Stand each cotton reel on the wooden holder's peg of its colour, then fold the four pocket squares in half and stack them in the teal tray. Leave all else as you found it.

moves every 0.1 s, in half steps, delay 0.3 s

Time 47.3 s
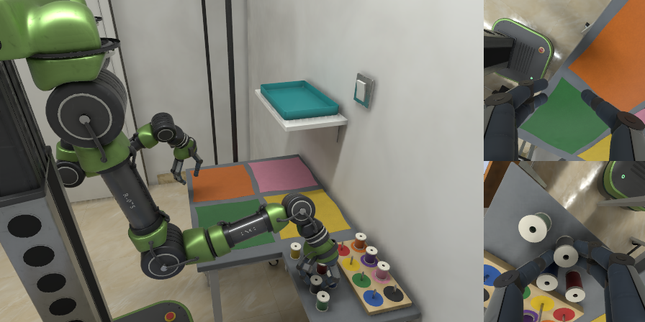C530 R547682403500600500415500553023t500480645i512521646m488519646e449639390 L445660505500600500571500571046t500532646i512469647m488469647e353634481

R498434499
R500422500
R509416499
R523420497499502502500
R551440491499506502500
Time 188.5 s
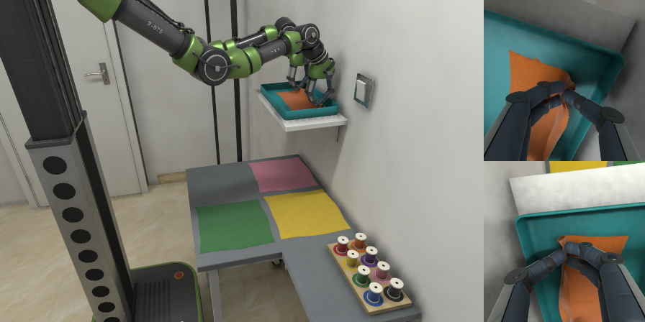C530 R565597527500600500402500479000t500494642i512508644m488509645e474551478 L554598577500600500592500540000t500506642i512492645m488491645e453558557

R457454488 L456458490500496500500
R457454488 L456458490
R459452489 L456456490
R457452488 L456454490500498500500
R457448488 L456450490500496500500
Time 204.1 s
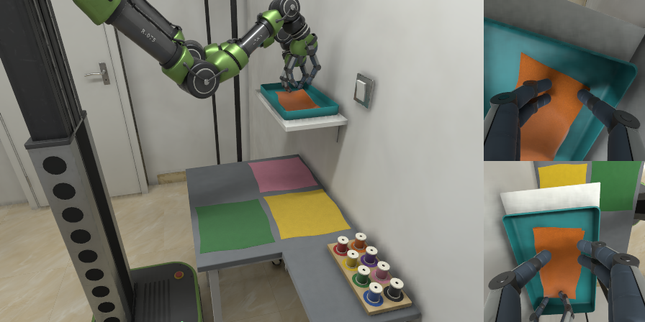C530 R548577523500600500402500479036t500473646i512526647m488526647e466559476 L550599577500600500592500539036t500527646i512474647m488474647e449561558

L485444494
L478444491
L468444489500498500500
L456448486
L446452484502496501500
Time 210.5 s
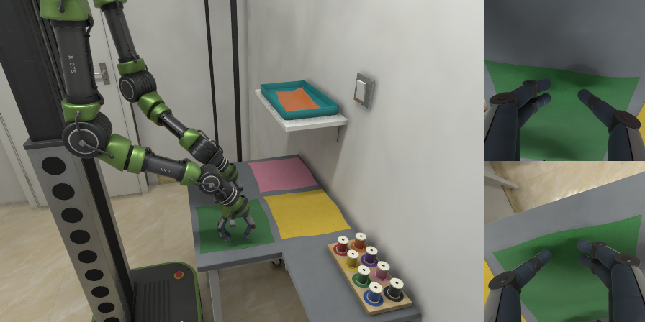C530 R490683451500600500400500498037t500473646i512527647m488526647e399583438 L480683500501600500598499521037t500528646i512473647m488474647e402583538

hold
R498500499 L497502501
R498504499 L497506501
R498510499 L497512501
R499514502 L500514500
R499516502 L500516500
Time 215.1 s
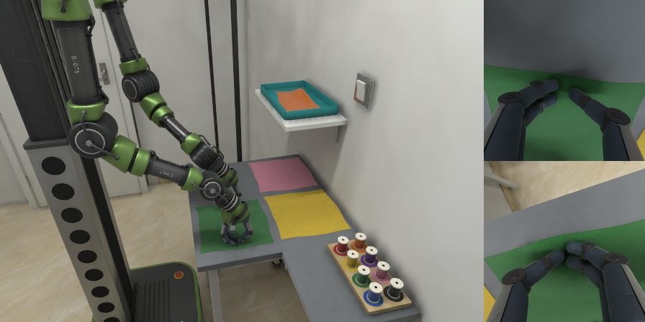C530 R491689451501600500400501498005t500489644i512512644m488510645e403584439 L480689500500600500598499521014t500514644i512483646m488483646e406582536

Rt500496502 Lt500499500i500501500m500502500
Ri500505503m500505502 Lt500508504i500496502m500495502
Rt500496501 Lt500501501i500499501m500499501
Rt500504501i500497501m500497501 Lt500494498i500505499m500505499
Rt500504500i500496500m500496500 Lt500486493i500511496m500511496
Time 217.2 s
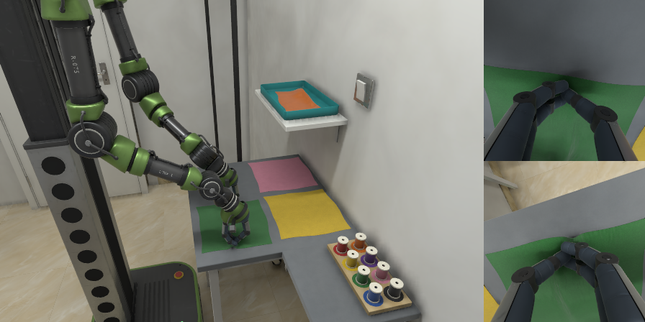C530 R490689451500600500400500498000t500500643i512504645m488504645e403584439 L480688500501600500598499521000t500503645i512497646m488497646e406582536

hold
hold
hold
hold
hold
hold
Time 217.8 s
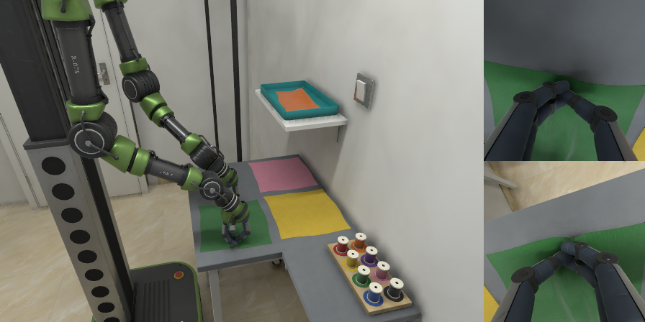C530 R490689451500600500400500498000t500500642i512504645m488504645e403584439 L481689500501600500598499521000t500501644i512498646m488499646e406582536

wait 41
R497494501 L497494501
R496488500 L499488502
R496482500 L499482502
R493480501i500488494 L500480500i500515493m500514493
R493482501t500503497i500497497m500498498 L500484500t500493495i500504497m500504497
Rt500484502i500513501m500514501 L500488500t500514501i500484501m500484501
R497492501t500472503i500528502m500526502 L500492500t500527502i500470501m500470501
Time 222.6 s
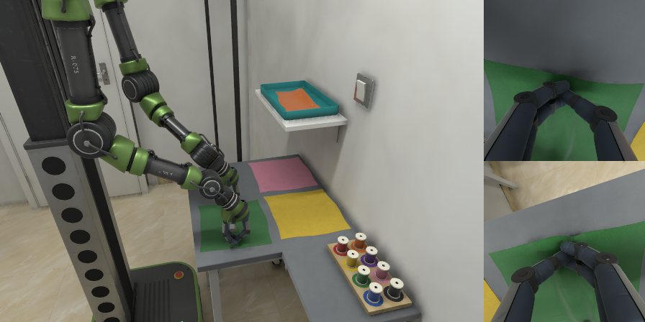C530 R490688451500600500400500498000t500500643i512504645m488504645e401583439 L481687500501600500598499521000t500501644i512498646m488499646e405582537

Ri500526502m500523502 Lt500525502i500473501m500473501
Rt500478501i500520501m500519501 Lt500522501i500480500m500480500
Ri500509500
hold
Rm500502500
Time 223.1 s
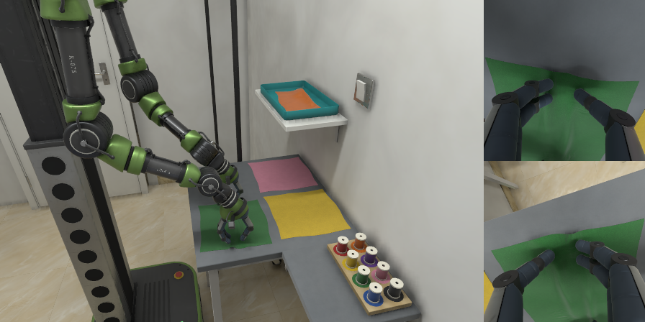C530 R490685451500600500400500498035t500475646i512527647m488526647e400583438 L481685500501600500598499521034t500525646i512473647m488473647e404582537

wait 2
R497502501 L499502502
R497504501 L499504502
R497508501 L499508502
R500510500 L499510502
R500512500 L500512500
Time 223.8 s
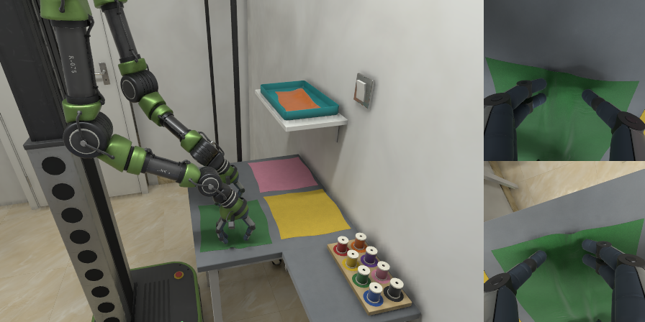C530 R489685451500600500400500498050t500466645i512533647m488533647e400583438 L481685500501600500598499521049t500534646i512467646m488467646e404582537

R500514500 L500514500499500502500
R500512500 L500512500
R497510501 L499510502
R497506501 L497506501
hold
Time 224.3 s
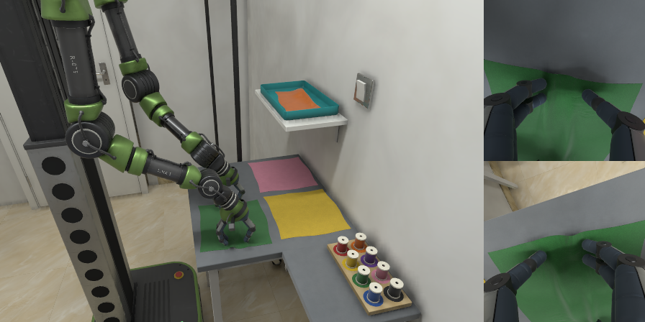C530 R490687451500600500400500498050t500466645i512533647m488533647e401583439 L481687500501600500598499521049t500534646i512467646m488467646e406582536

R497504501500500500500 Lt500501500
hold
hold
Rt500502500i500498500m500498500 Lt500498500i500501500m500501500
Rt500507499i500495499m500495499 Lt500493499i500504500m500505500
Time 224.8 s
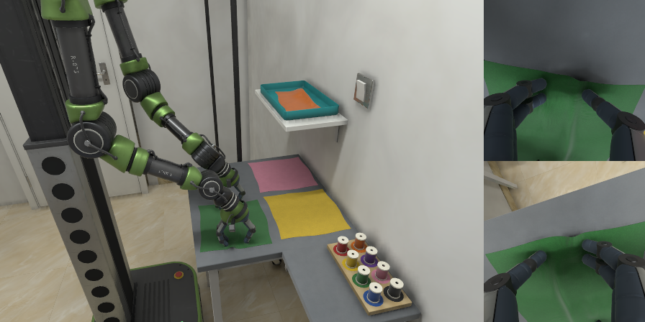C530 R490688451500600500400500498050t500466645i512533646m488533646e402583439 L481688500500600500598500521049t500534646i512467646m488467646e407581536

Rt500512498i500491499m500491499 Lt500489498i500508499m500508499
Rt500512497i500490498m500490498 Lt500489498m500508499
R498502499t500508499i500491499m500493499 Li500508499
R500502500t500492502i500501501m500505501 L502502501t500498500
Li500504500m500503500
Ri500505502 Lt500501501
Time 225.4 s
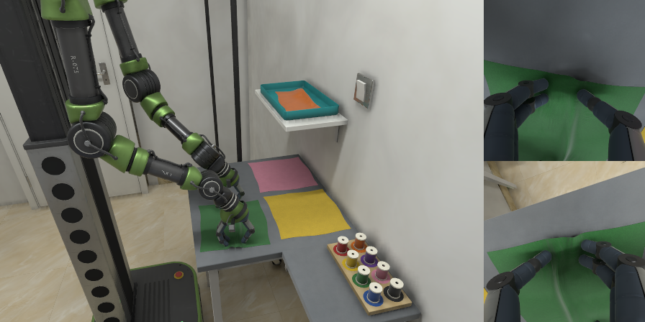C530 R489689451500600500400500498039t500473644i512531646m488527646e402584439 L481689500500600500598500521039t500527644i512470646m488471646e407581536

Rt500498501i500502502m500503501 Lt500502501i500501501m500501501
Lt500504501i500500501m500499501
Ri500502501 Lt500506501i500498501m500497501
hold
Li500497500m500497500
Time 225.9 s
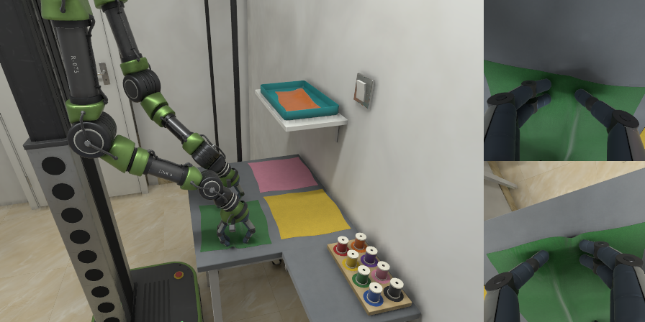C530 R490688451500600500400500498042t500469645i512529646m488529646e402584439 L481689500500600500598500521033t500524644i512473646m488474646e407581535

Lt500502500m500496500
Rt500503499i500499500m500499500 Lt500499500i500500501m500499500
Rt500507498i500496499m500496499
Rt500510498i500493499m500493499 Lt500496499i500502500m500503500
R496502500t500508498i500493499m500493499 Lt500493498i500505499m500506499
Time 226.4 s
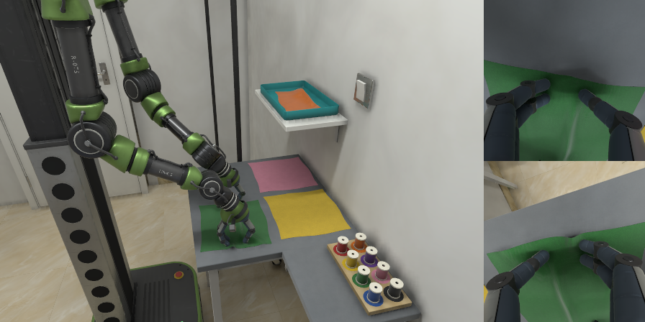C530 R490688451500600500400500498042t500470646i512529647m488529647e402584439 L482689500500600500598500521039t500528645i512472646m488473646e407581535

hold
Rt500501500 Lt500497500m500504500
R500502500t500499501i500496500m500499500 Lt500500501i500503500
Rt500498501i500497500
Rt500498501i500498501m500501501 Lt500501501m500500501
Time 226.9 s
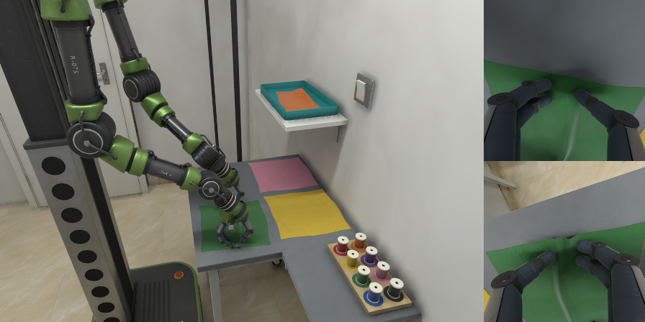C530 R489689451500600500400500498027t500480643i512525646m488523645e402584439 L481689500500600500598500521030t500522643i512474646m488477645e407581535

Lt500502501i500502501
R500502500500500500500t500498501m500501501
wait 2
Ri500498500
Rt500503499i500496499m500498499 L500500500i500502500m500499500
Rt500506498i500493499m500496499 L500492500t500502500i500501500m500498500
Rt500510497i500491498m500493498 L500486500t500506500i500497500m500494500
R498502499i500490498 L500482500t500507500i500496500m500493500
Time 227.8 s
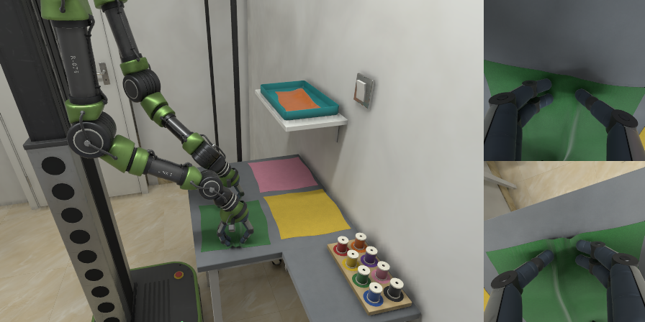C530 R489688451500600500400499498030t500477645i512525646m488523646e402584439 L481688500500600500598500521031t500524645i512474646m488477646e407581535

Rm500495499 L500484500t500508500i500493500m500492500
Rt500504499i500492499m500496499 L500490500t500508500i500493500m500492500
Rm500496500
Rt500503500i500495500 L500496500
Rm500498500
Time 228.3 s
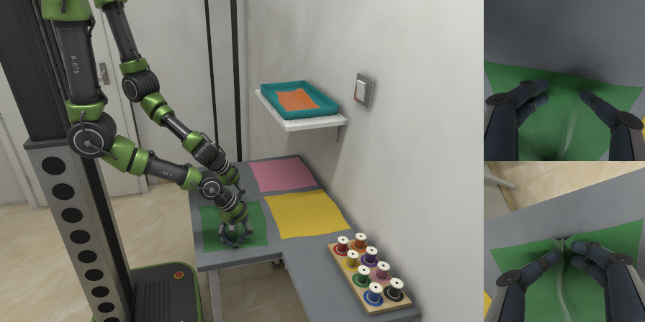C530 R489689451499600500400499498013t500486642i512517645m488516644e402584439 L482686500500600500598500521045t500532645i512469647m488470647e406582536

R497500501t500503500i500496500m500497500 Lt500505500i500494500m500494500
Rt500503500i500495499
R497500501t500502500i500496499 L498500499
Rt500500501i500497500 Lm500498500
Rt500499501i500499500m500501501
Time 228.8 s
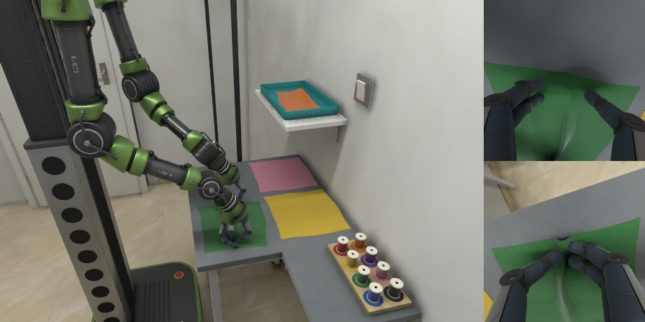C530 R489689451500600500400500498006t500490642i512513645m488512644e402583439 L482686500500600500598500521058t500538645i512463647m488463647e405582537

Rt500498501m500502501
Rt500497501i500500501
Rt500499501i500499501 Lt500504500i500497500m500497500
Ri500499500m500500501
Rt500502500i500498500m500499500 Lt500503500i500497500
hold
Rt500505498i500496499m500497499
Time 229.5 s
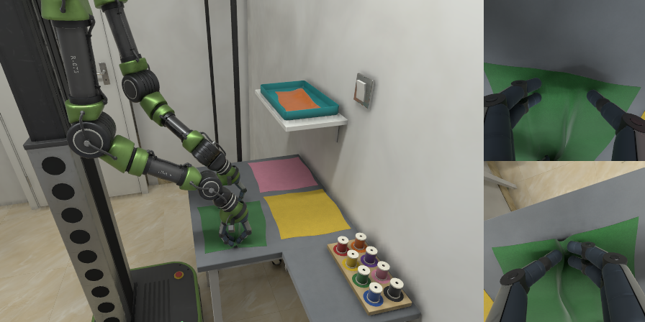C530 R489689451500600500400500498007t500488644i512512645m488512645e402583439 L482686500500600500598500521064t500541645i512460647m488460647e406582536

Rt500507497i500494498m500495498
Rm500495498
Rt500505498i500494498m500496499
hold
hold
Ri500495499
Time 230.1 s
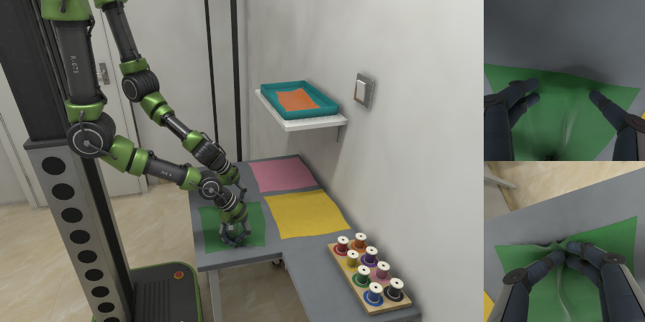C530 R489689451500600500400500498001t500492643i512511645m488509644e402583439 L482686500500600500598500521069t500544645i512457647m488458647e406582536

hold
Ri500495499m500497499
hold
Rt500505498 L498502499
Ri500495498 L498508499
Rm500496499 L499514497
L498516499
L498512499
L498508499
L498504499
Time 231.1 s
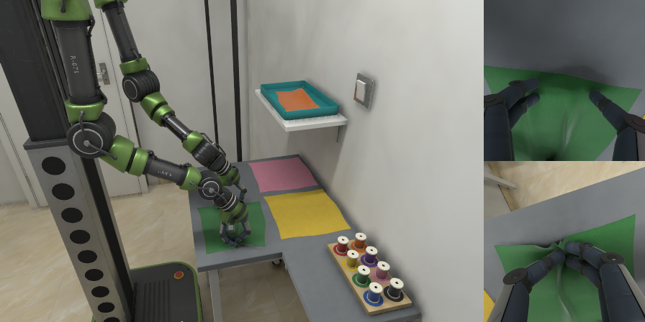C530 R489689451500600500400500498000t500492643i512509645m488508645e402583439 L482687500500600500598500521069t500544645i512457647m488458647e406582536

hold
Ri500495499
Lt500498500i500502500m500501500
Lt500496500i500503500m500503500
Lt500493500i500505500m500505500
Lt500492500i500507500m500507500
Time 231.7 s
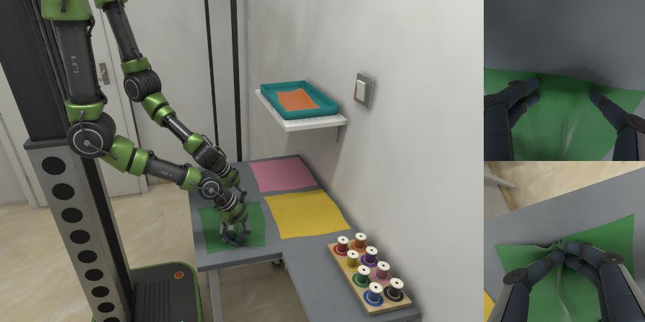C530 R489689451500600500400500498000t500492643i512508645m488508645e402583439 L482689500500600500598500521069t500544645i512457646m488458646e408581535

Lt500493500i500507500
Lt500492499i500508500m500508500
Li500507500
Lt500497500
L499502502
hold
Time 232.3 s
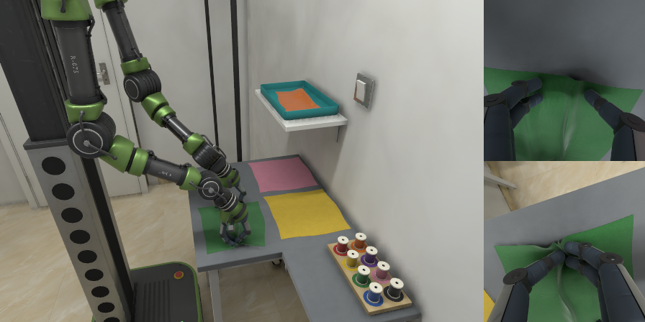C530 R489689451500600500400500498000t500492643i512508645m488508645e402583439 L482688500500600500598500521057t500536645i512461646m488463647e408581535

hold
Lt500501500i500504500m500502500
Lt500503500i500503500m500501500
Lt500504500i500502500
hold
Lt500503501i500503500m500501500
hold
Li500504500
Li500504500
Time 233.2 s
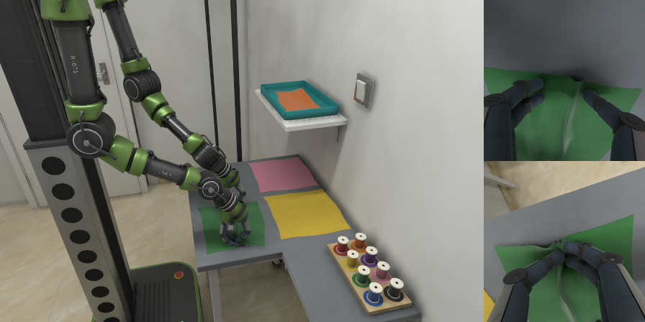C530 R489689451500600500400500498000t500492643i512508645m488508645e402583439 L482688499499600500598501521054t500535645i512463646m488464647e408581535

Lt500501500i500501500
Lt500495500i500504500m500504500
Lt500491498i500507499m500507499
Lt500488498i500509499m500509499
L497502501t500489498i500510499m500510499
L497502501t500493499i500509499m500509499
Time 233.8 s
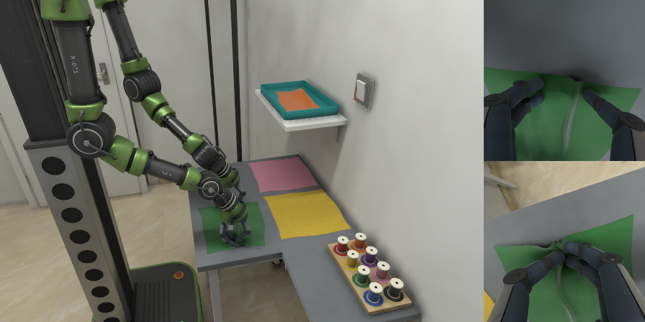C530 R489689451500600500400500498000t500492643i512508645m488508645e402583439 L482688499500600500598500521053t500534646i512463647m488465647e408581535

L497502501t500495499i500508499m500508499
Lt500498500i500505500
L497500501t500500501m500504500
L497500501
Lt500502501m500500501
